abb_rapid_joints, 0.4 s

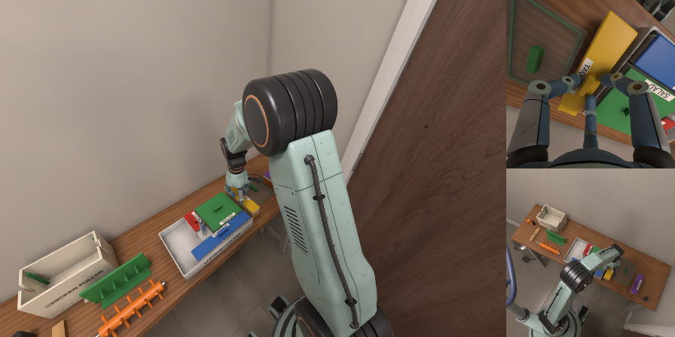R joints 19 19 107 2 45 -109, 419 -160 67, -1 -3 -100, 3 100 -3, 35, tips 0 -26 146, 22 13 147, -22 13 146. Torso joints 238. Base. Head -45 40. Camera 34 150 635, 54 -54 -65, -71 -70 0
MoveAbsJ [19.4,18.8,107.0,1.9,45.2,-108.8], vmax, fine, tool0;
g_MoveTo 34.9;
Set_thumb [0.0,-25.8,146.4];
Set_index [21.9,12.6,146.5];
Set_middle [-21.8,12.7,146.2];
Set_torso [237.8];
Set_base [0.0,0.0,0.0];
Set_head [-45.4,40.3];

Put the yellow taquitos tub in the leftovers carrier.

MoveAbsJ [19.3,18.8,107.5,1.6,44.2,-108.5], vmax, fine, tool0;
g_MoveTo 15.1;
Set_thumb [0.0,-14.8,146.4];
Set_index [11.9,6.4,146.4];
Set_middle [-12.8,7.6,146.1];
Set_base [0.0,-0.1,0.0];
